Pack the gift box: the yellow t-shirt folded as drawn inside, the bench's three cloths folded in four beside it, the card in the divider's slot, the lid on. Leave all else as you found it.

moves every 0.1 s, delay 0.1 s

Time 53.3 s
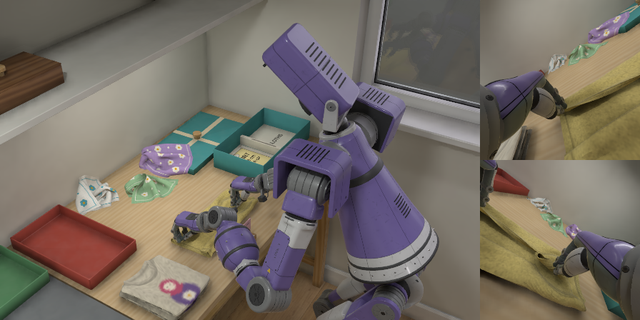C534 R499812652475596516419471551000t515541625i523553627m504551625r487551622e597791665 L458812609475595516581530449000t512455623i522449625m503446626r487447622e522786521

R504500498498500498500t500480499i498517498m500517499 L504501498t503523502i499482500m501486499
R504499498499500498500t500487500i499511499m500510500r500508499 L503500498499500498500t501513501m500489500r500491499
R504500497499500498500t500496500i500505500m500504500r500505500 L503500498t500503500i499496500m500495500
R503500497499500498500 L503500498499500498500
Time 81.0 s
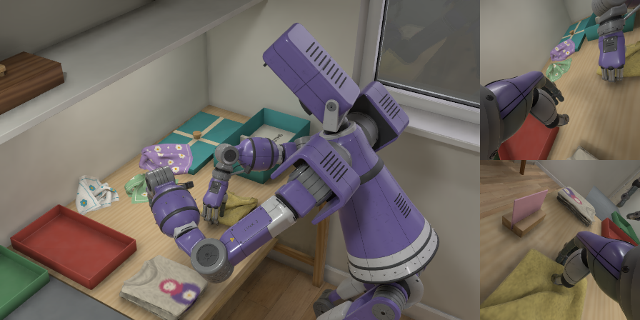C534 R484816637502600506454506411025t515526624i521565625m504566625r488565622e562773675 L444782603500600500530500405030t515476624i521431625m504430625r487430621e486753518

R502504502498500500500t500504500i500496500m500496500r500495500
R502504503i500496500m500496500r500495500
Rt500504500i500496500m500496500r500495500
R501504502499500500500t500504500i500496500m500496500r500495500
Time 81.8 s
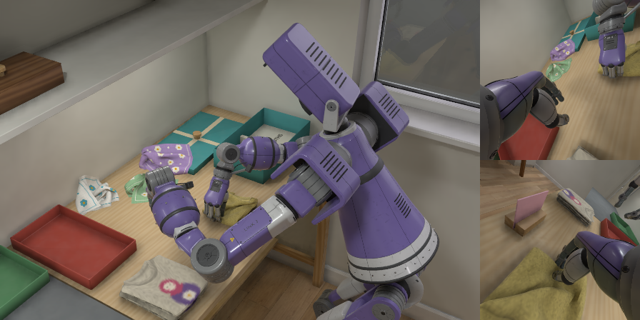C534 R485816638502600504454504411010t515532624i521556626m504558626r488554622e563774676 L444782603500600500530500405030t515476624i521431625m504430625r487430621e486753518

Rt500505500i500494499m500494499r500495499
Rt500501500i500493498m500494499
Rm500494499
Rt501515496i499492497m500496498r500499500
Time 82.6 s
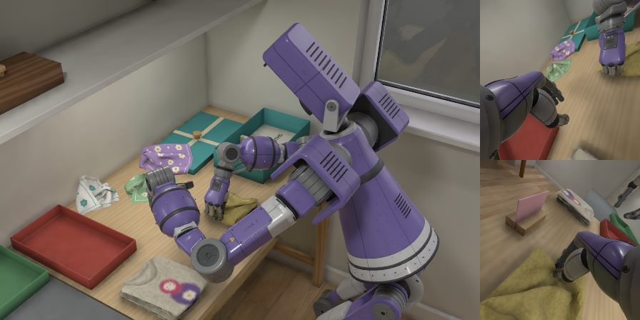C534 R485815638502600503454504411000t514536625i521549625m503551626r487548622e563774676 L444782603500600500530500405030t515476624i521431625m504430625r487430621e486753518

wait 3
R501503501499500500500
R501502501
R501499501499500501500
R500496501499500501500
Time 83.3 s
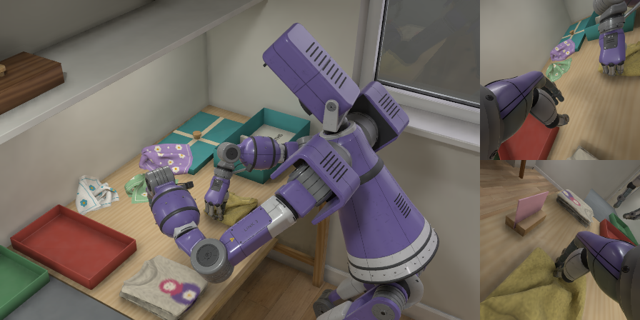C534 R485815638501600502454503411000t514536624i521550626m503551626r487547622e564774676 L443782603500600500530500405030t515476624i521431625m504430625r487430621e486753518

R500494501498500501500
R500492501
R501491500
R500490500499500500500
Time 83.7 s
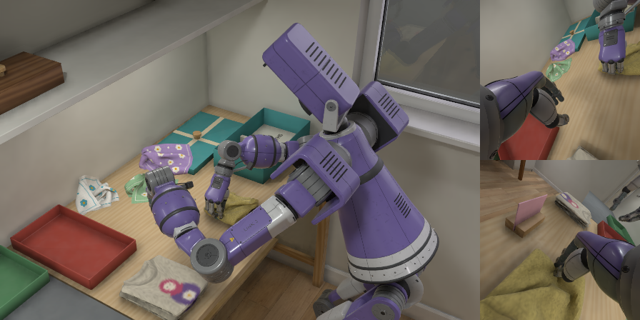C534 R485813639500600501454501411000t514537624i521550626m503550625r487547622e564774677 L443782603500600500530500405030t515476624i521431625m504430625r487430621e486753518

R501490501
R501489502
R501488503
R501489503
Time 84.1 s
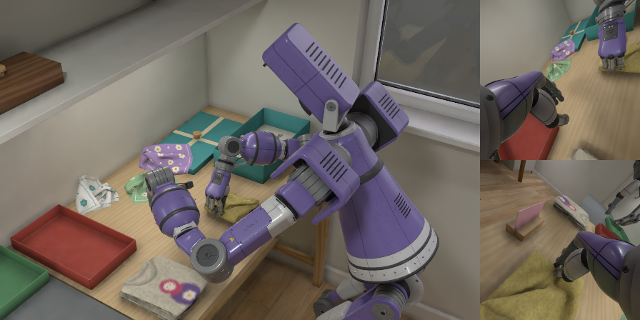C534 R486809639500600500454500411000t514537624i521550626m503549625r487547622e564773678 L443782603500600500530500405030t515476624i521431625m504430625r487430621e486753518

R502491503
R501494502
hold
R500499500
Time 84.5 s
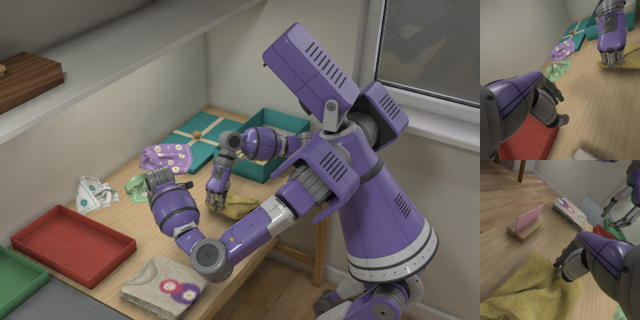C534 R486805640500600500454500411000t514537624i521550626m503549625r487547622e564771680 L443782603500600500530500405030t515476624i521431625m504430625r487430621e486753518

hold
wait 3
R501497501
R501493502
R502488504499500501500
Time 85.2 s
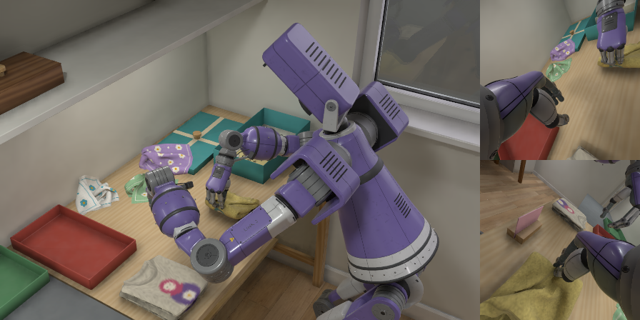C534 R486804640500600500454500411000t514537624i521550626m503549625r487547622e564771680 L443782603500600500530500405030t515476624i521431625m504430625r487430621e486753518

R502485505498500501500
R502484506498500501500
R502483506
R503483507499500501500
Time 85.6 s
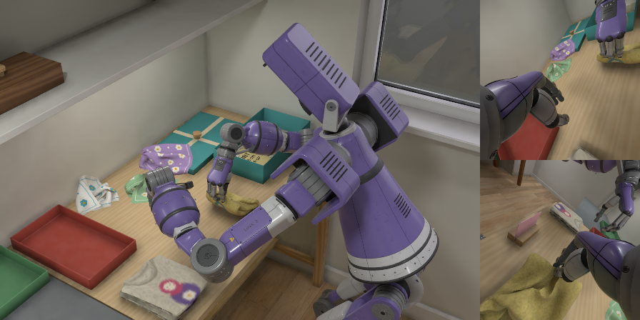C534 R487798643499600498454497411000t514537624i521550626m503549625r487547622e565770682 L443782603500600500530500405030t515476624i521431625m504430625r487430621e486753518

R503483506498500501500
R503483507
R503483507498500500500
R502484507498501500500
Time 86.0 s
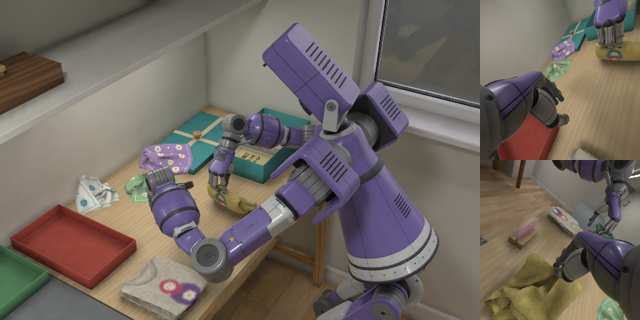C534 R488790645498600496454495411000t514538624i521550626m503549625r487547622e565767684 L443782603500600500530500405030t515476624i521431625m504430625r487430621e486753518

R502484507498502501500
R502483507499502501500
R503483507499502501500
R503483507498502501500
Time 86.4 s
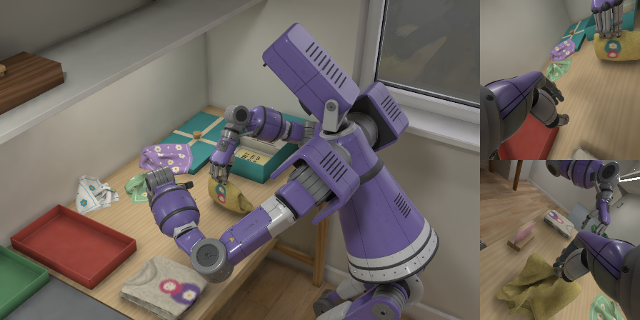C534 R489783648496600493452492412000t514538624i521550626m503549625r487547622e566765687 L443782603500600500530500405030t515476624i521431625m504430625r487430621e486753518

R502483508498502501500
R502483508
R502484508498501501500
R502484508498502501500
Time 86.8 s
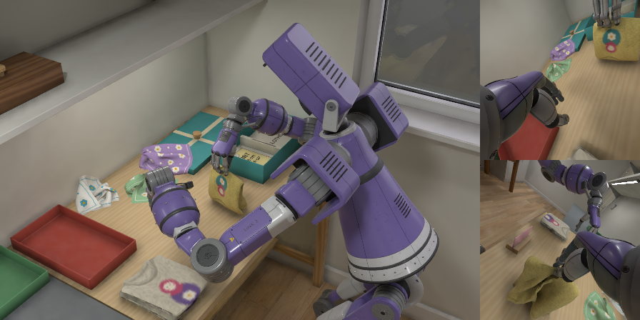C534 R490776651495599491450490414000t514538624i521550626m503549625r487547622e567763689 L443782603500600500530500405030t515476624i521431625m504430625r487430621e486753518

R502484508498502501500
R502484507499502500500
R502487506499502500500
R501490505
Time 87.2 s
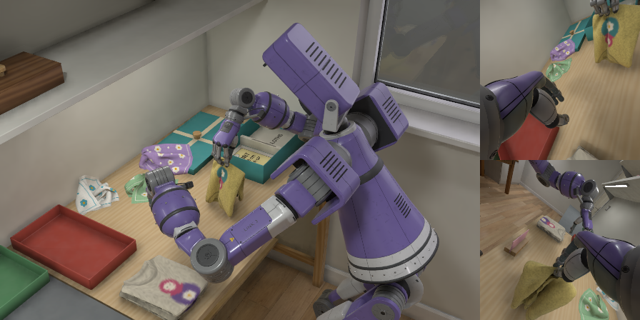C534 R491770654493599489448487416000t514538624i522550626m503550625r487547622e567761691 L443782603500600500530500405030t515476624i521431625m504430625r487430621e486753518

R501493504499501501500
R500496502
hold
hold
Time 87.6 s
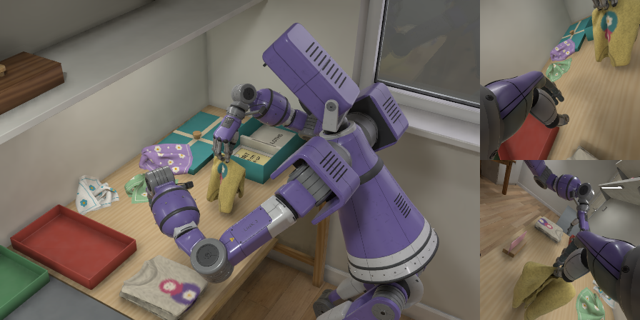C534 R491767656492599488447486416000t514538624i522550626m503550625r487547622e568760692 L443782603500600500530500405030t515476624i521431625m504430625r487430621e486753518

R500500500
hold
hold
hold
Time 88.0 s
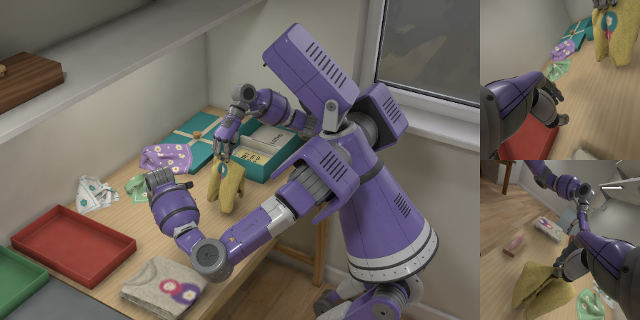C534 R491767656492599488447486416000t514538624i522550626m503550625r487547622e567760692 L443782603500600500530500405030t515476624i521431625m504430625r487430621e486753518

hold
hold
hold
hold
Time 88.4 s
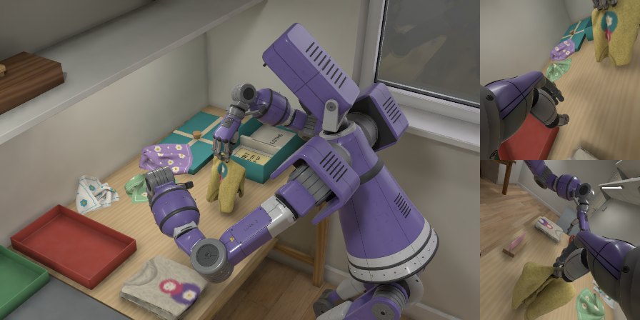C534 R491767656492599488447486416000t514538624i522550626m503550625r487547622e567760692 L443782603500600500530500405030t515476624i521431625m504430625r487430621e486753518

hold
hold
hold
hold
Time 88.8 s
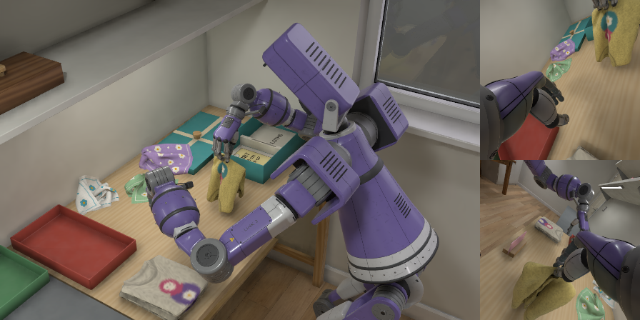C534 R491767656492599488447486416000t514538624i522550626m503550625r487547622e567760692 L443782603500600500530500405030t515476624i521431625m504430625r487430621e486753518

hold
hold
R498499501500503500500
R495498503500506500500
R492497505500509500500
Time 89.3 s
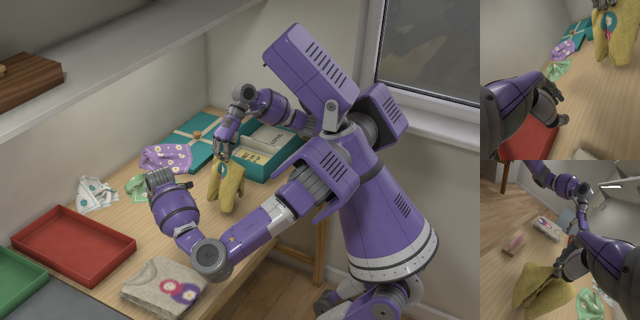C534 R491767656492599488445486418000t514538624i522550626m503550625r487547622e568760692 L443782603500600500530500405030t515476624i521431625m504430625r487430621e486753518

R491496505500511500500
R489496506500513500500
R489496506500514500500
R488497507500515500500
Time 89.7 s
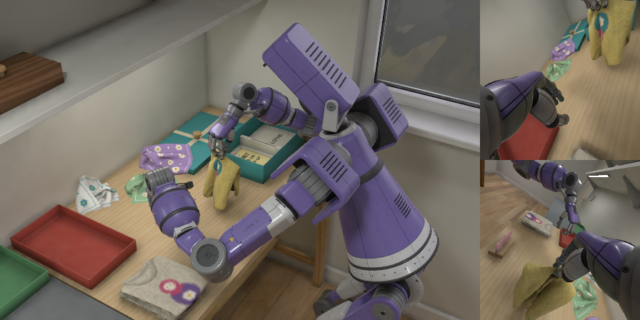C534 R486766658491599490432486428000t514538624i522550626m503550625r487547622e567759692 L443782603500600500530500405030t515476624i521431625m504430625r487430621e486753518

R488497507500514500500
R488497506500514501500
R488498506500514501500
R488498506500515500500
